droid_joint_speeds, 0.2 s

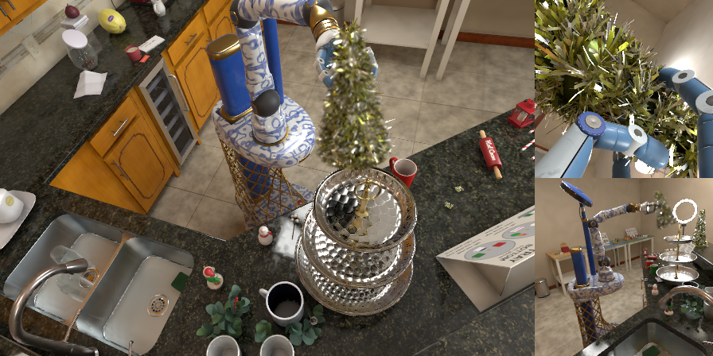R joints 6 -15 8 93 117 -35 -116, 536 -104 639, 86 -50 -8, 6 -4 100, 64, tips 0 28 103, 42 20 151, -42 20 151. Torso joints 583. Base. Camera 896 -551 1110, -51 30 -81, 63 76 -12

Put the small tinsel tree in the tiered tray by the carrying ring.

[0.03, 0.45, -0.19, -0.37, 0.04, 0.23, -0.09, 0.65, 0.000, 0.000, 0.000, 0.000, 0.000, 0.000, 0.000, 0.000, 0.000, 0.000, 0.000, 0.000, 0.00]
